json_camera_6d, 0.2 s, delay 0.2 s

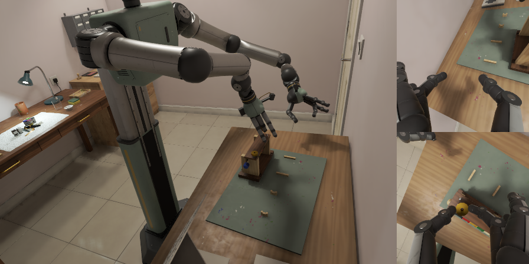R 274 -21 1126, 47 73 49, 11 50 -86, 22, tips 0 -22 144, 23 87 140, 0 18 146, -23 88 140. L 479 -69 1193, 15 89 -42, -89 31 34, 62, tips 0 40 145, 23 -102 129, 0 -39 146, -23 -96 134. Base. Camera 762, -15 -85 -51
{"right": {"position": [0.274, -0.021, 1.126], "rotation": [0.873, -0.462, -0.154, 0.114, 0.500, -0.859], "gripper": 0.022, "thumb": [0.000, -0.022, 0.144], "index": [0.023, 0.087, 0.140], "middle": [0.000, 0.018, 0.146], "ring": [-0.023, 0.088, 0.140]}, "left": {"position": [0.479, -0.069, 1.193], "rotation": [-0.431, -0.324, -0.842, -0.890, 0.309, 0.336], "gripper": 0.062, "thumb": [0.000, 0.040, 0.145], "index": [0.023, -0.102, 0.129], "middle": [0.000, -0.039, 0.146], "ring": [-0.023, -0.096, 0.134]}, "base": [0.000, 0.000, 0.000]}

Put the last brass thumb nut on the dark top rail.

{"right": {"position": [0.275, -0.020, 1.135], "rotation": [0.870, -0.472, -0.144, 0.130, 0.501, -0.855], "gripper": 0.006, "thumb": [0.000, -0.018, 0.143], "index": [0.023, 0.087, 0.141], "middle": [0.000, 0.011, 0.144], "ring": [-0.023, 0.088, 0.140]}, "left": {"position": [0.479, -0.068, 1.192], "rotation": [-0.431, -0.324, -0.842, -0.890, 0.308, 0.337], "gripper": 0.063, "thumb": [0.000, 0.041, 0.145], "index": [0.023, -0.103, 0.129], "middle": [0.000, -0.039, 0.146], "ring": [-0.023, -0.102, 0.130]}, "base": [0.000, 0.000, 0.000]}
